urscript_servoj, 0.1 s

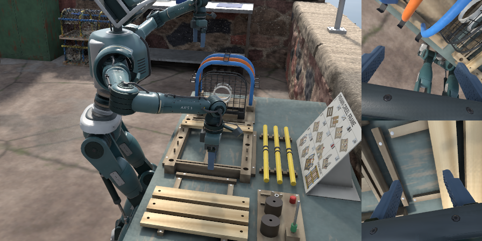R joints 105 81 -114 99 91 -80 29, 404 -465 137, 1 0 -100, -21 -98 0, 64. L joints 115 69 -88 102 -75 113 -128, 400 363 358, 0 -1 -100, 26 -97 1, 110. Torso joints 400. Base. Camera 260 -1588 826, 2 90 -43, 100 -2 2
servoj([1.8319, 1.4215, -1.9961, 1.7272, 1.5833, -1.3941, 0.5108]) # right
rq_move(106) # right
servoj([2.0085, 1.1985, -1.5272, 1.7741, -1.3007, 1.9729, -2.2413]) # left
rq_move(0) # left
set_torso([0.400])
set_base([0.000, 0.000, 0.0000])

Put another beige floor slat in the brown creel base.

servoj([1.8305, 1.4733, -1.9725, 1.6630, 1.5791, -1.4217, 0.3993]) # right
